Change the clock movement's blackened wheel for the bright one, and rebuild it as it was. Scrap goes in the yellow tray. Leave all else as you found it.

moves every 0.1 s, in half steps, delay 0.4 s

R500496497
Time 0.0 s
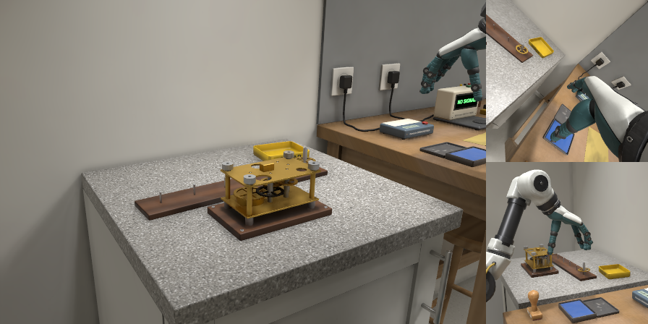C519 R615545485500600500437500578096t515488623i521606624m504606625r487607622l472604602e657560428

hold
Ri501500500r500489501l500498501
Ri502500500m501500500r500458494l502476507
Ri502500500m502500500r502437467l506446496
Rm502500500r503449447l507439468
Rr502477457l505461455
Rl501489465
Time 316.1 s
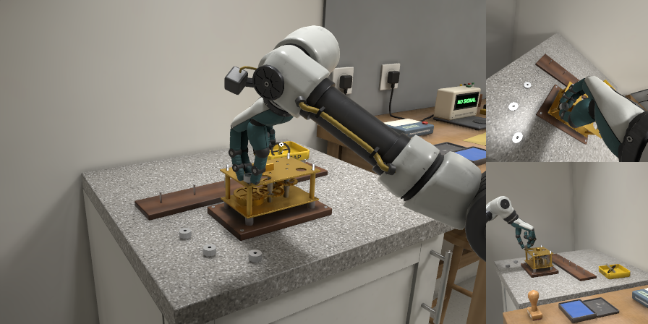C519 R504568418499600499462500593011t515533624i524559626m505558625r489543556l478542551e568554349

R503496498502570499500t501513496i498491497m500494498
R503494498502520499500t501505499i499497499m500498499
R503496498500472500500t500499500i500501500m500501500
R503496498500424500500t500497500i500504500m500503500
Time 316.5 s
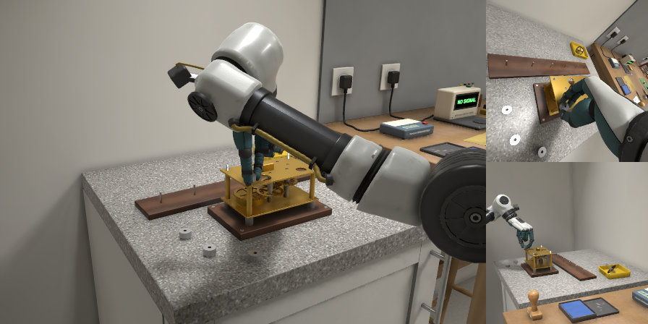C519 R504568418500600499538501593011t515533624i524559626m505558625r489543556l478542551e554546349

R503496498500398500500t500496500i500505500m500505500
R503496498500384500500
R500496497501380502500t500499500i500503500r500500501
R499496498501380502500m501502500r500498504l500500503
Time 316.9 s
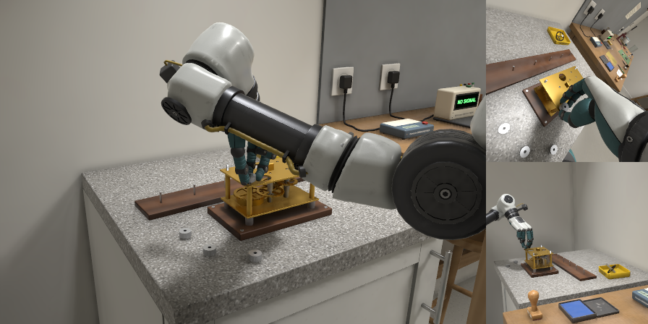C519 R504568418500600500544500590014t516531624i524560626m505559625r489543556l478542551e555547348

R499496498501382502500r500499503l501498505
R500496500500382500500r500499506l501497504
R500496497500382500500i499500500r500499505l501498504
R500496497498380501500r500499505l500499504
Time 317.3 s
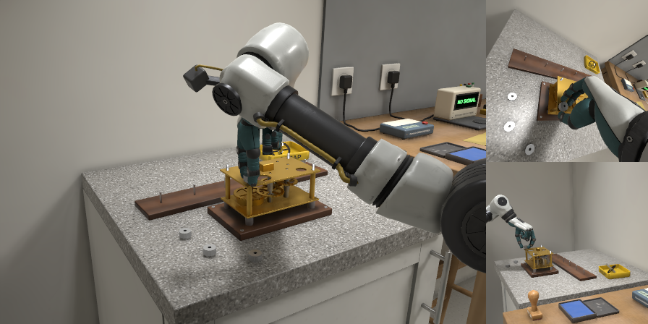C519 R505568418500600500471500596022t515528624i524565626m505564625r489543557l478542551e569554350

R500496497498380501500l500500502
R499496498498382501500l500500502
R499496498497382500500
R499496498497382500500r500500501
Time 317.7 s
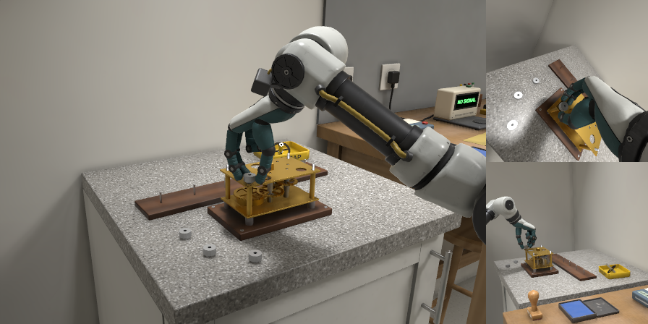C519 R505568418501600501412500548022t515528624i524566626m506565625r490540563l479539557e584553366

R499496498497384500500t500505500i500494500m500496500
R499494498498400501500
R499494496498428501500i500494499m500495500
R503494498498478501500t499500500i500499499m500495500
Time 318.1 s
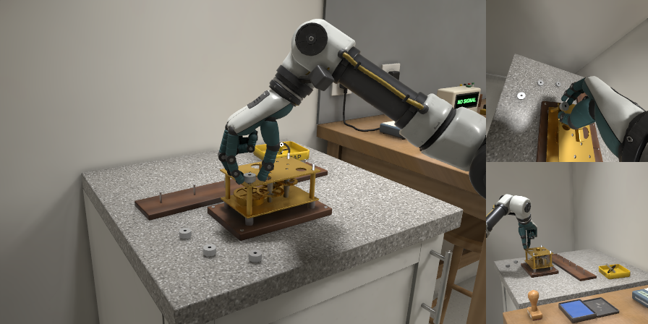C519 R505568418501600501404501473022t515528624i523566626m506565625r490540565l478539560e584544382

R503496498500530500500t499501500i500497499m501500500
R504498499502576499500t500509498i499495499m500498499r500500499l501500499
R503498498502602499500t501516495i499492498m500495497r500500497l501500497
R503498498500614500500t503520492i498489496m499490495
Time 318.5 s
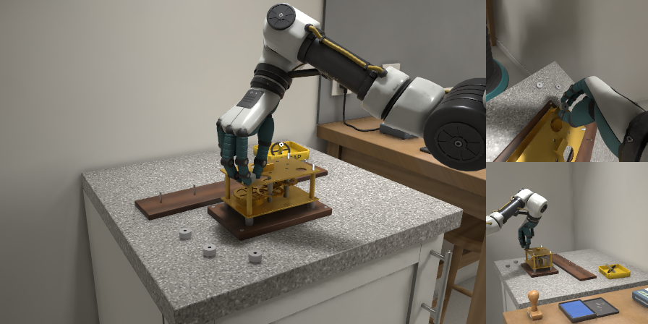C519 R504568418500600500435500424015t516531625i524561626m506561625r490540566l478539560e574537386

R500496497501620502500t503518493i498488496r500500497l501500497
R500496497501620502500m500489495r500500497l501501497
R500496497501618502500
R499496498500618500500t503517494r500500497l500500498
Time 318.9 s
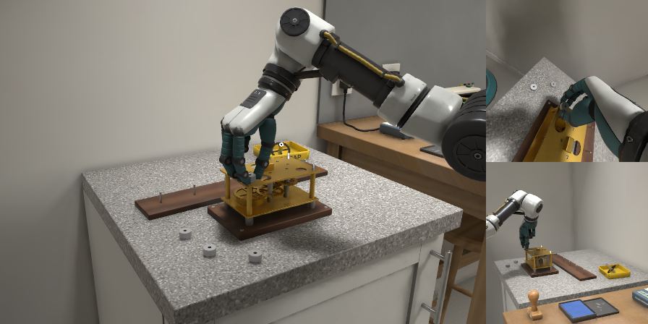C519 R505568418501600500407501463012t514534624i524561626m506561626r490540564l479539558e586545381

R500496497502618499500r500501497l500500498
R500496497500620497500
R500496497500620497500m499491496r500501497l500501498
R500496497500618497500
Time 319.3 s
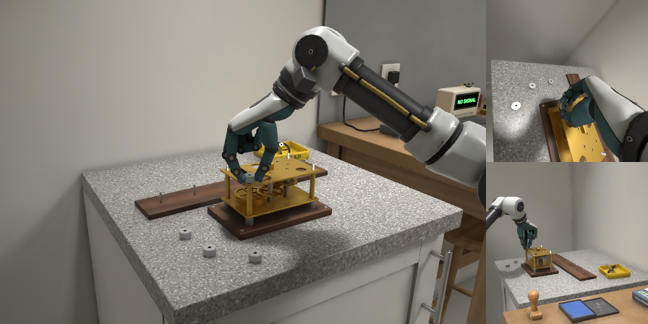C519 R504568418499600499408500540012t515534624i525560626m507561625r490540561l479540555e583554364

R500496497502618496500
R502496499502618496500t503518494r500501499l500501499
R502496499502616499500
R502496499502598499500
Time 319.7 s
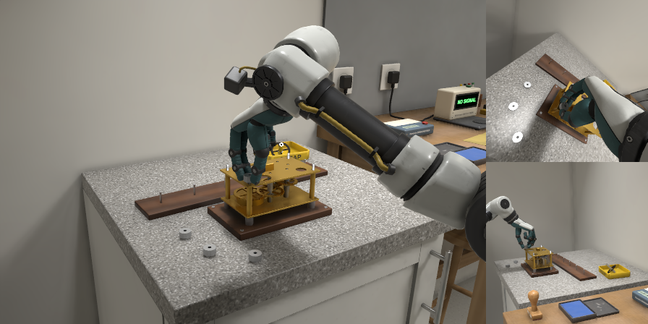C519 R504568418499600499463501593012t515534624i525560626m507560625r490541558l478540552e567553349

R502494499502576499500t503519493r500502499
R502492499500544500500
R503490498
R503490498
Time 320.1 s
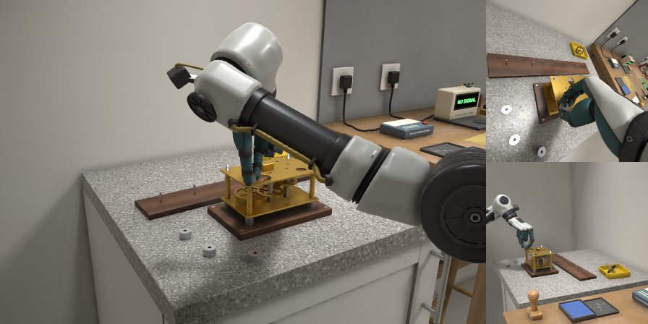C519 R504568418500600499537501593012t516533624i524559625m506560625r490542556l478541551e554546349

hold
hold
R502494499502476499500t502510497i499495498m500496498
R502496499500450500500t499500500i500499500m500500501
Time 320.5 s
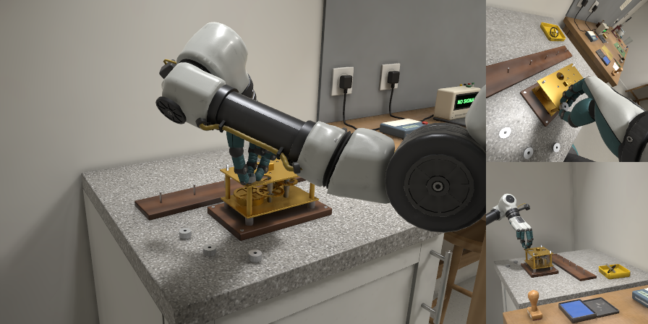C519 R504568418500600499561501580012t516533624i524559625m506559625r490543556l478541551e550543351

R503498498500418500500t500498500i500502500m500502500
R503498498501398502500t499496500i500504500m500505500
R502498496501384502500
R500496497501382502500
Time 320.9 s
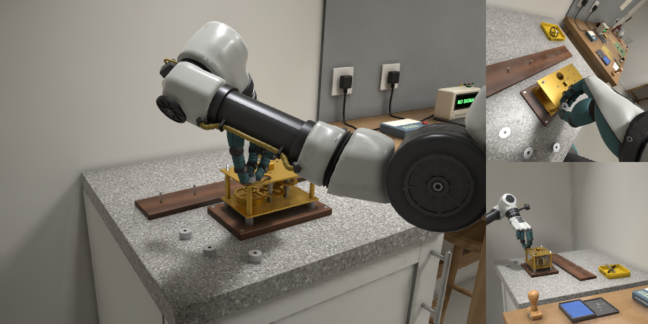C519 R504568418500600500554500584012t517532624i525560625m506559625r490543556l478541551e553545350

R499496498500382500500i500502500r500498504l500500502
R499498498500380500500i499502500m500501500r500499503l500499503
R499498498500380500500t499500500i499501500r500498507l501498506
R500496497500380503500r500499504
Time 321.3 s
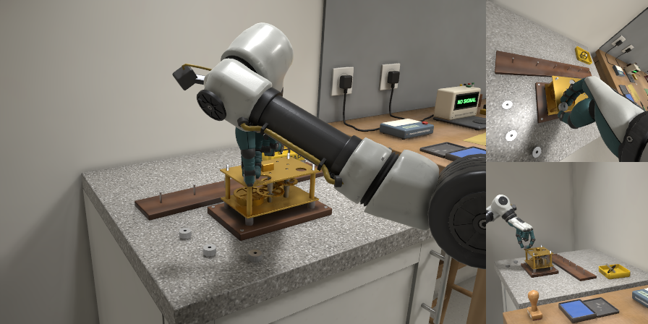C519 R505568418500600500481501598021t516528624i525564626m507564625r490543556l478541551e566553348

R500496497498382501500r500500504l500500503
R500496497498382501500r500500502l500500502
R500498497498382501500r500500502
R500496497498380501500
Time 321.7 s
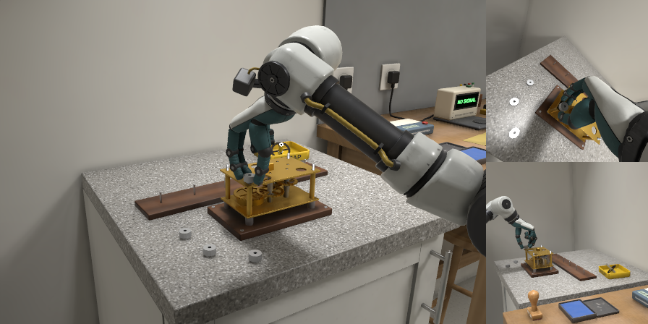C519 R504568418501600500423501564022t515528624i524565626m507565625r490541561l478540556e581554362

R499496498497380500500r500499501l501500501
R499496498497384500500t500505500i500494500m500496500r500499502
R499496498498402501500
R499494496498428501500t500505500i500494500m500496501
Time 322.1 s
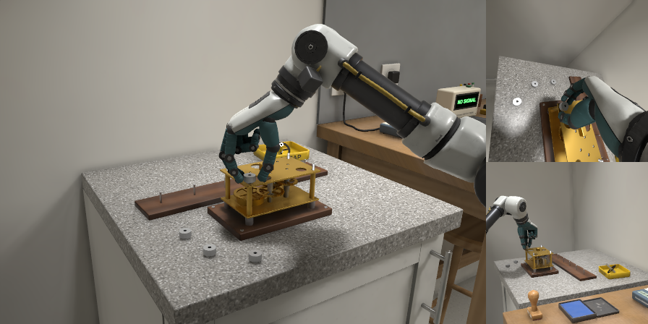C519 R505568418501600501400501492022t515528624i524565626m507565625r490541564l478539558e587547379

R502494496500480500500t500500499i500500499m500495500
R503496498500530500500t500504499i499496499m500499500
R503498498500576500500t501509497i499495498m500498498r500500498l500500499
R503496498500604500500t501512497i499494498m499497497r500500497l500500497
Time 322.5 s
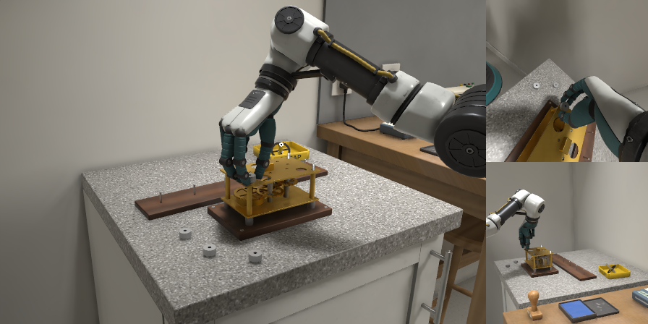C519 R504568418500600500430500429016t515531625i524562626m507562625r490540566l479539559e574538386

R503496498500616500500t502511497i499493498m499495497
R500496497500618500500r500500497l501500497
R499496496501618502500i498492498r500500497
R499496496501620502500l501501498
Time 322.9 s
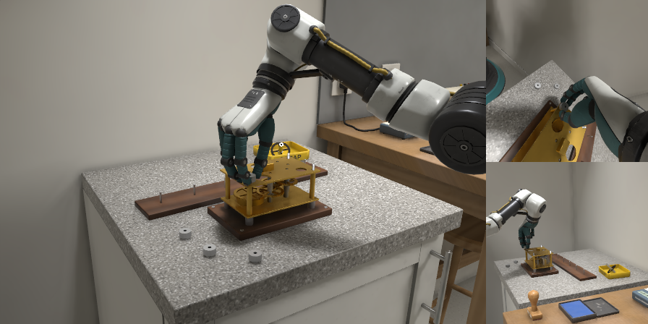C519 R504568418500600500415500447014t514533624i524561626m507561625r490540565l479539559e583543384

R500496497502620499500r500500497l500500498
R500496497502618499500
R500498497500618497500m500497499r500500497l500500498
R500498497500620497500
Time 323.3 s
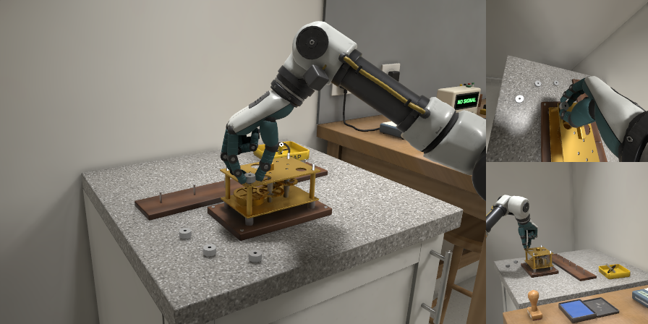C519 R505568418500600500402500521012t514534624i524561626m506560624r491540561l479540555e586552369

R499496498500618497500
R500496497502620499500r499501499l500501499
R500496497502620499500
R500496497502616499500
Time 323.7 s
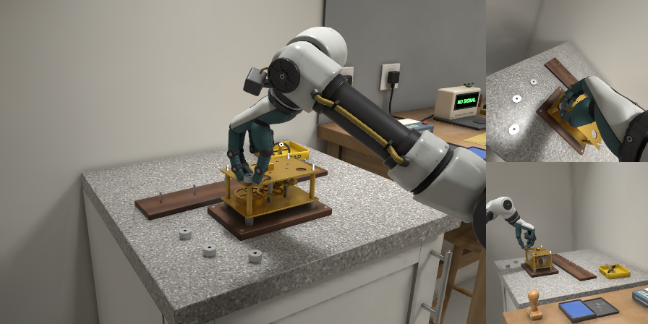C519 R505568418499600499445500584012t515534624i524561626m506560624r491540558l479540553e572555351

R500496500500598497500r500501499l500501499
R502496499502572499500t501508498i499494498m500498499
R502496499502520499500t501503500i500498500m500499500
R503496498500470500500t500499500i500502500m500501500r500499501l500499501
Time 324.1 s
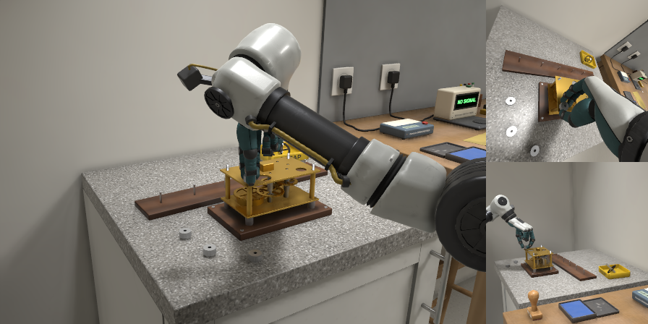C519 R504568418499600499520501598012t515533624i524561626m506560624r490541557l479541552e556548348

R503496498498424501500t501498500i500504500m500503500
R503496498498398501500t500497500i500504500m500504500
R502496499501384502500
R502496499501382502500i500503500m500501500
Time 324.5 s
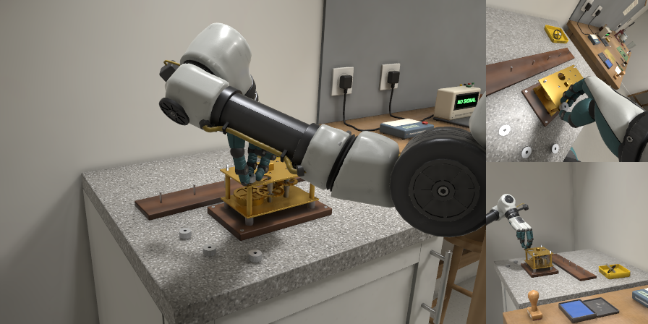C519 R504568418500600500553500585014t514532625i524561626m506560624r490541557l478542551e553545350

R500498497503382500500i500502500m500501501r500500503l500500503
R499496498501382502500i499501500r500499504l500499503
R499496498500382500500i499499500
R502496499500382500500m501501500r500501504l501498503
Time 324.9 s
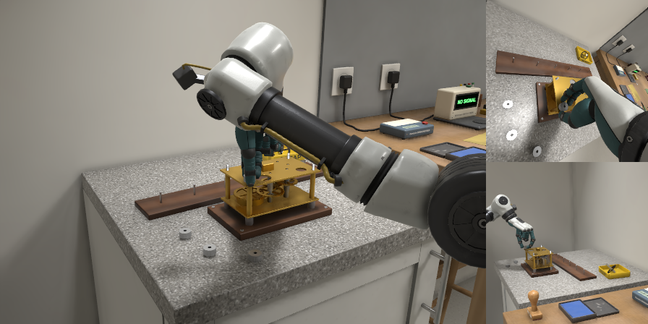C519 R505568418500600499489501599021t515529625i524565626m506564624r490540558l478541552e566553348

R500498497500382500500r500501504l501499503
R500496497498382501500
R499496498498380501500r500500502l500500502
R499496498497380500500
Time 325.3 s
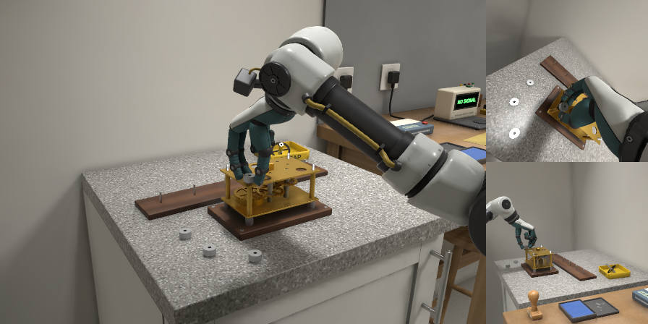C519 R505568418501600500423501564022t515529625i523566626m506565625r490539561l478540555e581554361

R499496498497380500500r500500501
R499494498497384500500t500506500i500493500m500495500l500500501
R499494498498400501500
R499494496498424501500t500506500i500495499m500495500
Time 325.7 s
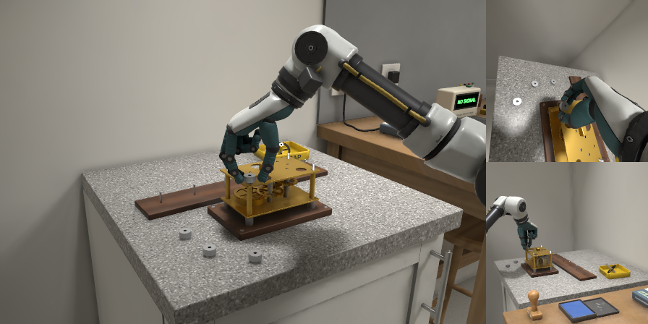C519 R505568418501600501400501492022t515529625i523565626m507565625r490540565l479539558e586547379

R502496496498456501500t500501500i500499499m500495500
Rt500505498i500495498m500499499
R503496498500496500500t501510497i499493498m499497498r500500498l501501498
Rt501511497r500500497
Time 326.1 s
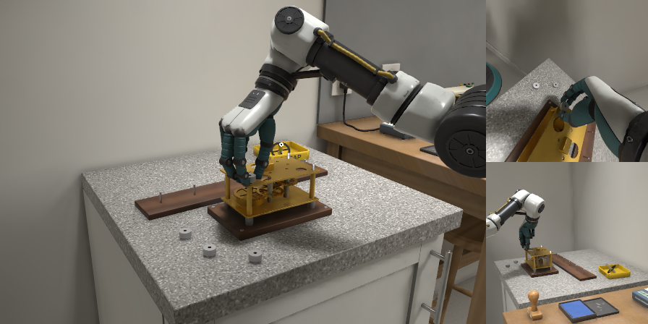C519 R504568418500600501429501429015t515532625i524561627m507561625r490540566l478539559e574538386

Rl501501497
R500496497500512500500m500496498r500500497
R500496497500536500500t501509497i499493498r500500497l500500498
R500496497500566500500r500500497l500500498
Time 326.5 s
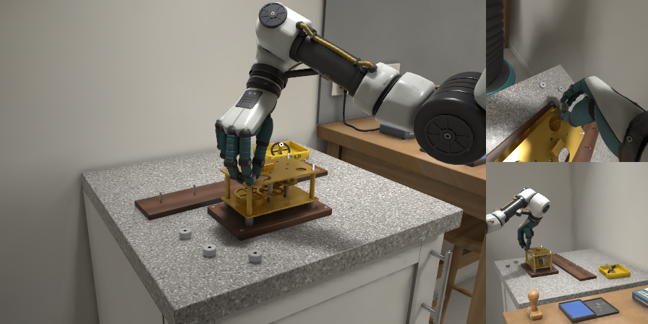C519 R504568418500600500440500420013t515533625i524560626m506561625r490540565l479539558e572536386

R503496498502594499500
R503496498502610499500r500500497l500501498
R502496496500616500500t502510497m500495498l500501498
R500496497501618502500t502510497i498492498m500494498r500501497l500501498
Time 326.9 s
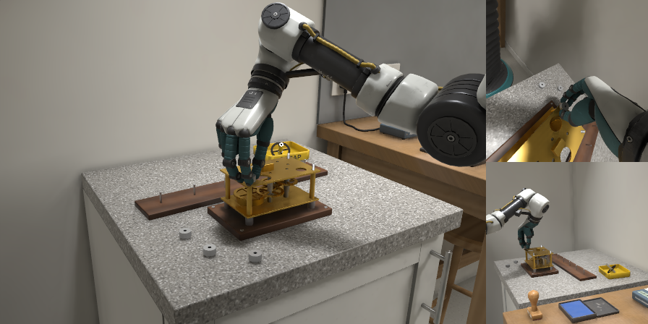C519 R504568418500600500429500429013t514533625i524560626m506561625r490540561l479540556e577539386

R500496497501620502500t502512497l500501498
R500496497502618499500
R500496497502620499500r499501499l500501499
R500496497502618499500i498492497
